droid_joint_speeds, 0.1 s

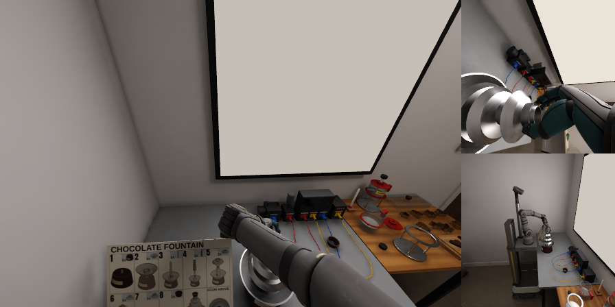R joints -28 -17 2 131 -46 78 71, 320 5 297, -27 -40 -87, 82 -57 1, 40, tips 14 18 105, 19 68 106, 3 73 105. Torso joints 583. Base. Camera 30 154 783, 88 -5 -47, -6 -100 0

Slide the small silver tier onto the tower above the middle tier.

[0.01, 0.05, 0.01, 0.05, -0.02, -0.07, 0.07, 0.69, 0.000, 0.000, 0.000, 0.000, 0.000, 0.000, 0.000, 0.000, 0.000, 0.000, 0.000, 0.000, 0.00]
